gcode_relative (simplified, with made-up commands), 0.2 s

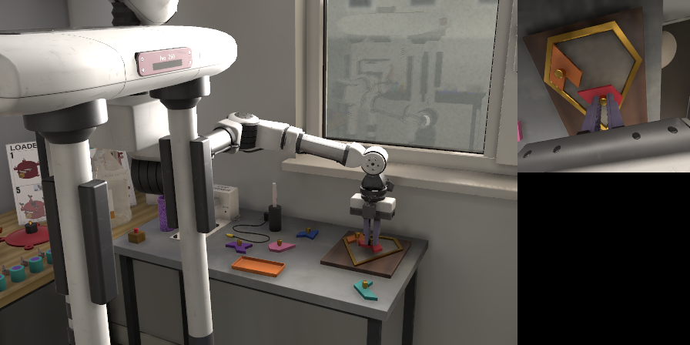R 680 -354 50, 0 0 -100, -3 -100 0, 11. Base. Camera -652 -672 651, 86 42 -29, 44 -90 -2

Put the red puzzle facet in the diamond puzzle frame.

G91 G1 X0.1 Y0.1 Z-3.8 A0.0 B0.0 C0.0 S0.0
